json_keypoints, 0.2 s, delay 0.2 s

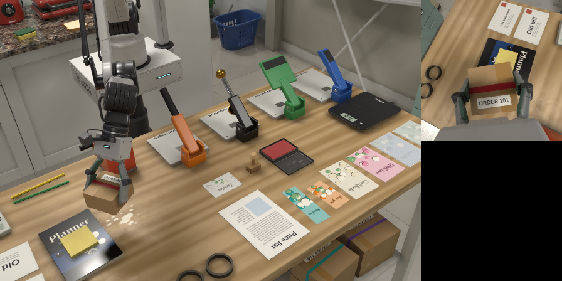R 755 -401 138, 27 -45 -85, -85 -52 0, 91. Base. Camera 1580 -599 882, -68 43 -59, 56 82 -5
{"arm": {"points": [722.3, -346.9, 240.3, 802.5, -372.3, 138.3, 707.8, -430.1, 138.6]}, "base": [0.0, 0.0, 0.000]}

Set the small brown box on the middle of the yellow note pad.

{"arm": {"points": [720.4, -440.7, 206.5, 795.7, -477.4, 104.7, 695.7, -521.3, 105.1]}, "base": [0.0, 0.1, 0.000]}
